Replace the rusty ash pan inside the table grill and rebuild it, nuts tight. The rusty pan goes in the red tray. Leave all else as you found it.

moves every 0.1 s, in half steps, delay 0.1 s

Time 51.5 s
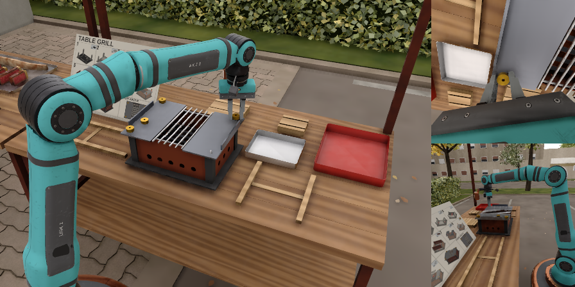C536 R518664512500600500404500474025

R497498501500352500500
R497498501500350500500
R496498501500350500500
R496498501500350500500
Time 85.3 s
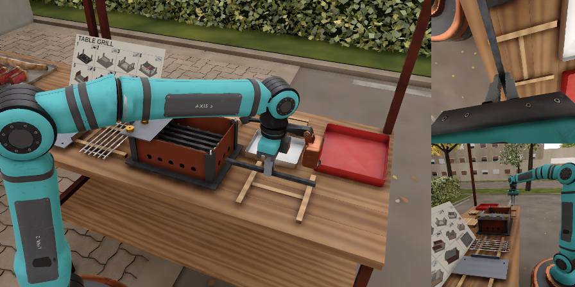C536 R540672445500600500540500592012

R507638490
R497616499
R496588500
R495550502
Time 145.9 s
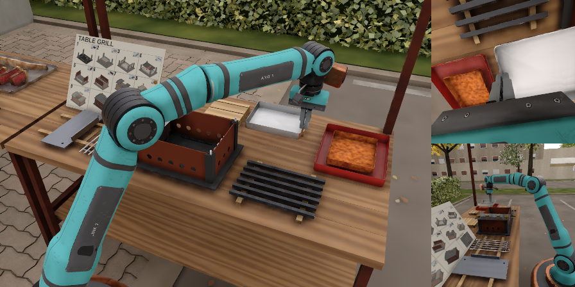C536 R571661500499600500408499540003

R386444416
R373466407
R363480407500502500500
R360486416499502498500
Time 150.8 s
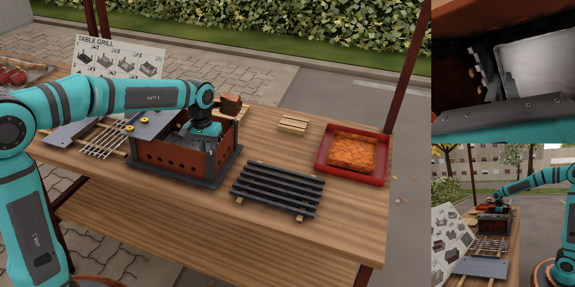C536 R495688492513599495409514540013

R488418504
R490440503
R495464503
hold
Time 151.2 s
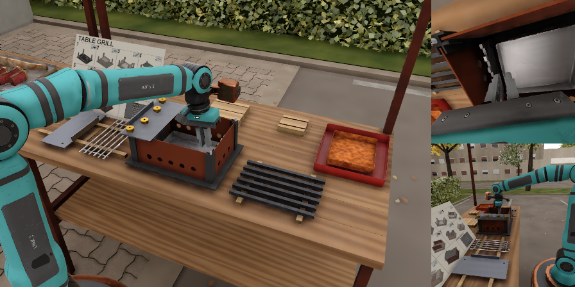C536 R493676493513599495409514540013

hold
R499496498
hold
E501500
E514500
E539500
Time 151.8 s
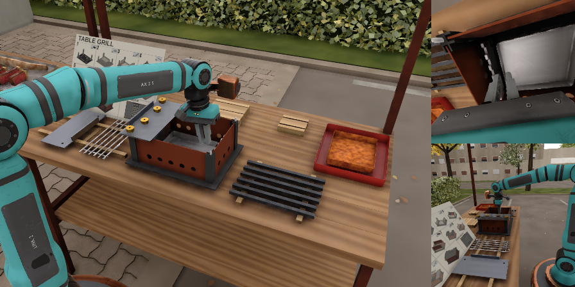C536 R493675493513599495409514540013

E572500
E606500
E634500
E654500
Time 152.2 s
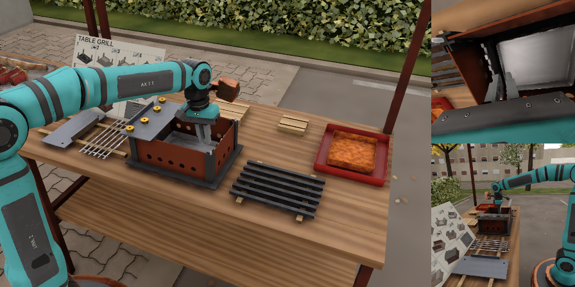C536 R493675493513599495409514540013

E664500
E663499
E652499
E632500
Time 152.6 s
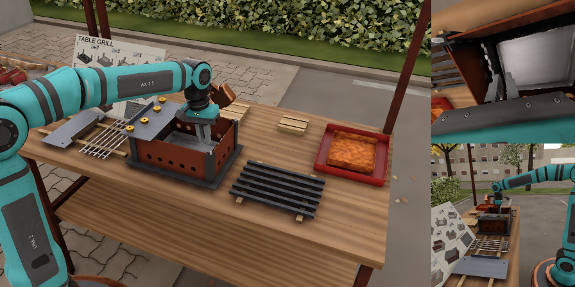C536 R493675493513599495409514540013

E603500
E567500
hold
hold
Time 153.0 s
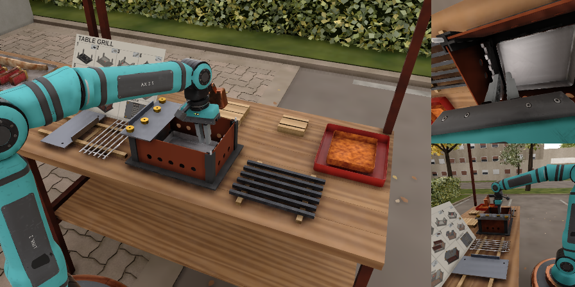C536 R493675493513599495409514540013

hold
hold
hold
hold
R499474498
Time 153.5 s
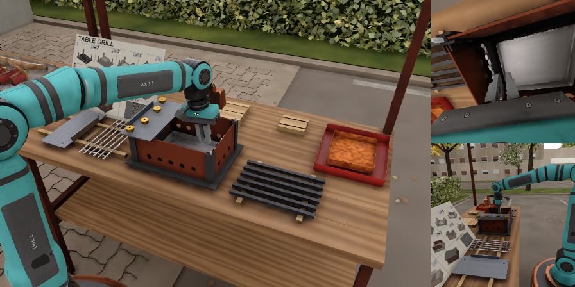C536 R493675493513599495409514540013

R499448498500502500500
R509422496501512502500
R523416492501530502507
R552430485504564505500
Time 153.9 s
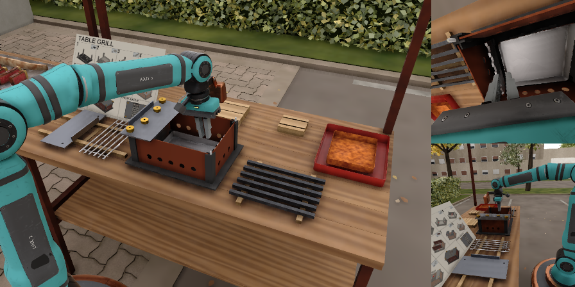C536 R494666493512599494412513545020

R581452479505596506500
R612480472509624506500
R632504469509636508500
R645526466509632505500
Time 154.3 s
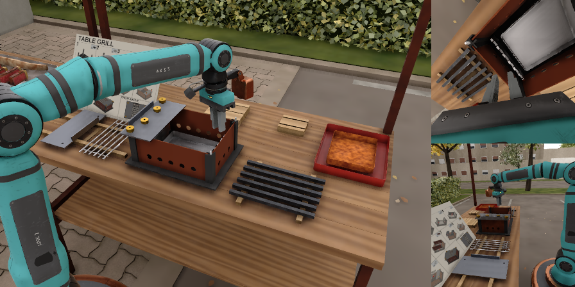C536 R509661490504600494451508587020

R652546464510620503500
R652564464508598501500
R650578465506580499500
R647584466504566498500
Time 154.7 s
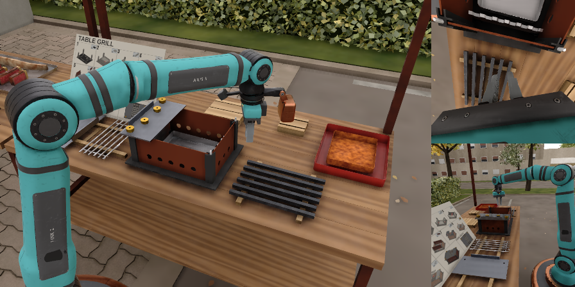C536 R533669484499600498508502600020

R640586469504558498500
R619572472504546497500
R590556479503536497500
R553532487
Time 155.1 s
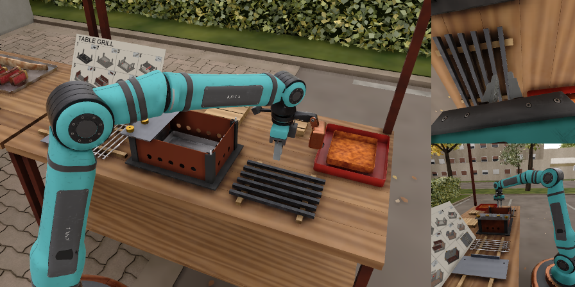C536 R553682480499600500536500593020

hold
hold
R500498500499500498500
hold
hold
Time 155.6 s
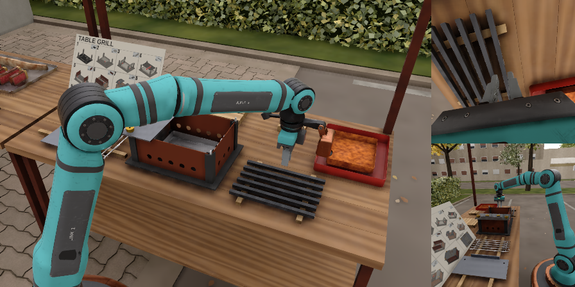C536 R557684479500600500540500592020

R498520501
R498542501
R500562500500502500500
R500564500
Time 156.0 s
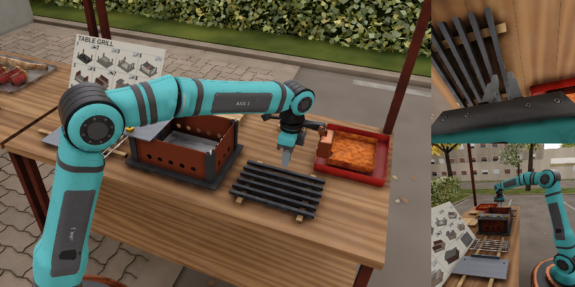C536 R557688479500600500540500592020

R499546498
R497524499
hold
hold
